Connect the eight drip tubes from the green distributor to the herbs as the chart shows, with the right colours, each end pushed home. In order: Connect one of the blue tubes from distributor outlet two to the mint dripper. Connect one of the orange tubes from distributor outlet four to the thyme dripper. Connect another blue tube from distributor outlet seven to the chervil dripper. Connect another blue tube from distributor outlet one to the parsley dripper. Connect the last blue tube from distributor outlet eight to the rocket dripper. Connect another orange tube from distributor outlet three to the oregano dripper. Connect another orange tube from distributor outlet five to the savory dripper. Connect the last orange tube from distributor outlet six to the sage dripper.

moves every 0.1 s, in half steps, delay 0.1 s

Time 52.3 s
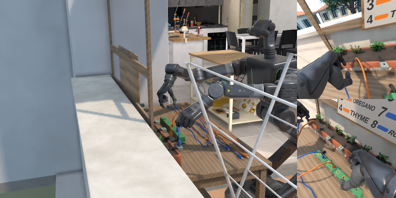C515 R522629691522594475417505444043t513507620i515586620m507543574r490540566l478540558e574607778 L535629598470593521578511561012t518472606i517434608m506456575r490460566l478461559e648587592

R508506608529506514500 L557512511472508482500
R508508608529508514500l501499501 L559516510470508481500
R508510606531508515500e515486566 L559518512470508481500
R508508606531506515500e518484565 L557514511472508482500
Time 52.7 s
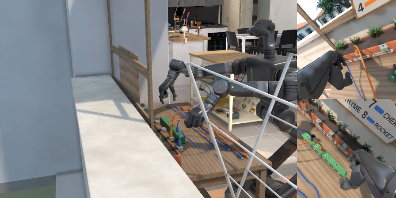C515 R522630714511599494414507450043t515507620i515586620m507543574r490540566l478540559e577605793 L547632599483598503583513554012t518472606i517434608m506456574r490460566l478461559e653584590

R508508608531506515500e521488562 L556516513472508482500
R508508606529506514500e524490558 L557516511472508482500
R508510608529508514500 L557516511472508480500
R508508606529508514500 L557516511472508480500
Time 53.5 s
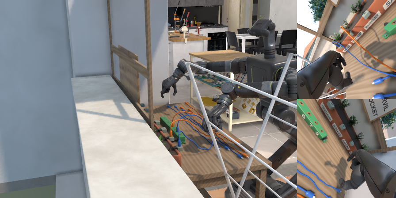C515 R524634758492593536408507462043t515507620i515586620m507543574r490540566l479539559e588601819 L571639602505593464591510539012t518472606i517434608m506456574r490460566l478461559e658583588

R507542597529508514500e537504545 L541540509470508481500e479502507
R505556588529508514500e534508536 L531546508470508481500e468508510
R503562580531506517500e529512529 L521550506472508482500e461512514
R504562563531506515500 L512550503472508482500
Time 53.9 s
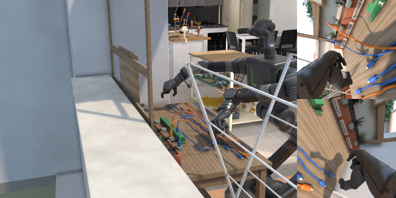C515 R525642779485582555405504469043t515507620i515586620m507543574r490540566l479539559e595602828 L579647602514582444595506532012t518472606i517434608m506456574r490460566l478461559e655584589

R504550547529506514500 L504538501474506482500
R502534532520506512500 L502526501480504488500
R503524519511504507500 L502518501489502493500
R503510511505502504500 L502508501495502496500
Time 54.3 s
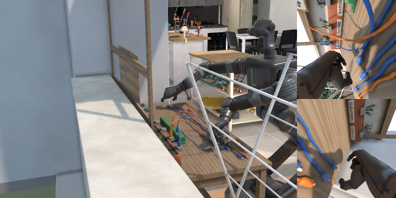C515 R525653790481568570404500473043t515507620i515586620m507543574r490540566l479539559e598606830 L581655602520569430596500527012t518472606i517434608m506456574r490460566l478461559e646587593

hold
L502498499
hold
hold
hold
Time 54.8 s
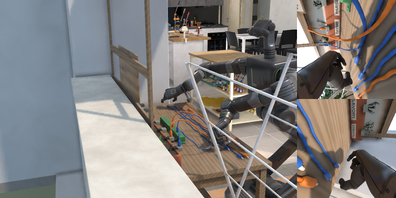C515 R525654792480566572404500474043t515507620i515586620m507543574r490540566l479539559e598607830 L581656602520567429596499526012t518472606i517434608m506456574r490460566l478461559e645587593

hold
L502498499
hold
hold
L502498499
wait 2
R497500495491494495500
R490504491483490493500
R486504490477486492500
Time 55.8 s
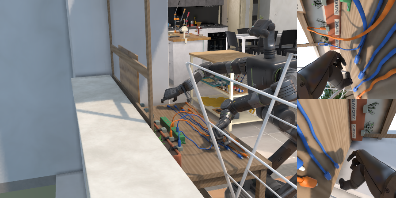C515 R525654791480568570404500472043t515507620i515586620m507543574r490540566l479539559e598607831 L581656602520567429596499526012t518472606i517434608m506456574r490460566l478461559e645587593

R487506488477486492500
R487504488477486494500
R487506488479488494500
R491510494486492496500
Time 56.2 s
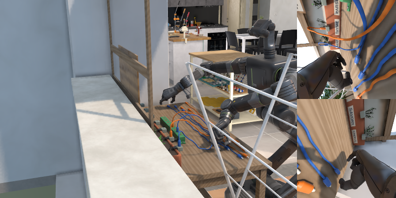C515 R522656788478579557407501463043t515507620i515586620m507543574r490540566l479539559e601606833 L581656602520567429596499526012t518472606i517434608m506456574r490460566l478461559e646587593

R499516498494496498500
R502520501
R502516501
R502512499
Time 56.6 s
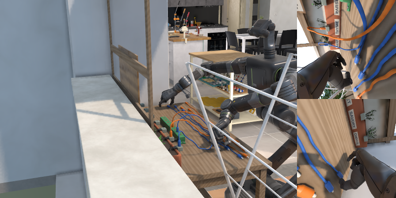C515 R520660787478583551408500460043t515507620i515586620m507543574r490540566l479539559e602606834 L581656602520567429596499526012t518472606i517434608m506456574r490460566l478461559e645587593

R502510499
R499504498
R495500496
R493500496 L500500500
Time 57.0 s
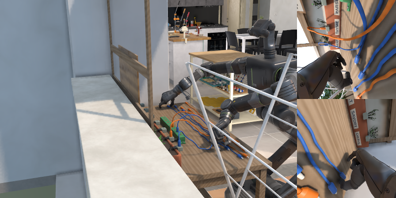C515 R520662787478583551408500460043t514507619i515586620m507543574r490540566l479539559e602607833 L581656602520567429596499526012t518472606i517434608m506456574r490460566l478461559e645587593

R493500496
R493500496i500501500
R493500496
R493500496t502501499
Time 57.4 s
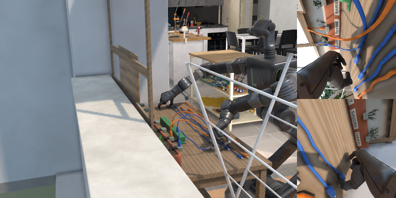C515 R518662786478583551408500460043t514506620i515586620m507543574r490540566l479539559e600607832 L581657602520567429596499526012t518472606i517434608m506456574r490460566l478461559e645587593

R493498496t502503497i500498496
R497488497t502508489i501492488
R502476501t501512488i501489488
R507470504t501511491i501490493
